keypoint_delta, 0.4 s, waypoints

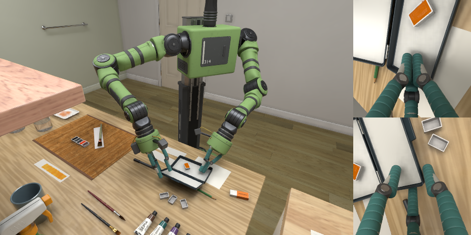R -46 521 514, 39 87 -32, -36 -18 -92, 35. L 102 553 555, -53 76 -38, -18 33 93, 2. Camera 1322, 0 51 86, 100 -1 0

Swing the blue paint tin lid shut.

R481491490511492489499502503 L500506500503500497501504505
